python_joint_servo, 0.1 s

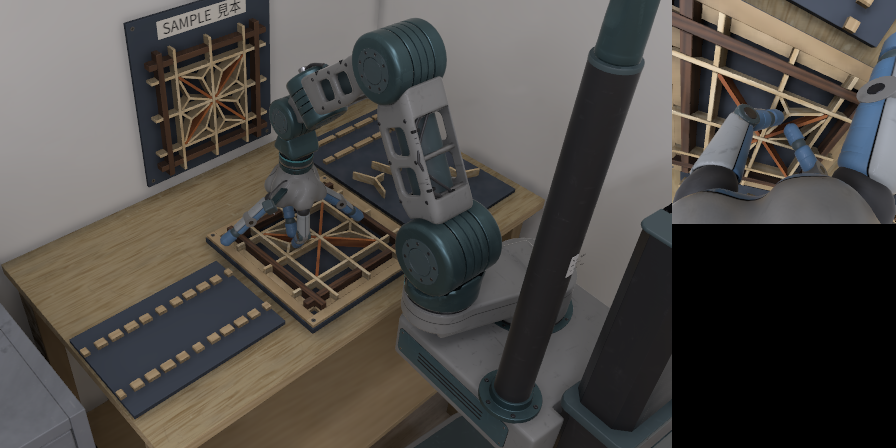R joints -75 73 23 116 0 41 19, 454 176 848, 0 0 -100, 96 -29 0, 8, tips 0 -14 158, 129 0 133, 0 13 157, -126 0 136. Torso joints 560. Base. Camera -408 785 1759, 59 -49 -64, -60 -80 5
arm.servo_j([-1.312, 1.272, 0.396, 2.020, -0.005, 0.721, 0.338])
arm.gripper.move(0.008)
arm.move_thumb(0.000, -0.014, 0.158)
arm.move_index(0.129, 0.000, 0.133)
arm.move_middle(0.000, 0.013, 0.157)
arm.move_ring(-0.126, 0.000, 0.136)
torso.move(0.560)
base.move(0.000, 0.000, 0.000)

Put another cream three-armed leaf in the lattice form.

arm.servo_j([-1.317, 1.239, 0.406, 1.995, 0.006, 0.741, 0.361])
arm.gripper.move(0.013)
arm.move_index(0.128, 0.000, 0.133)
arm.move_middle(0.000, 0.018, 0.158)
arm.move_ring(-0.125, 0.000, 0.136)
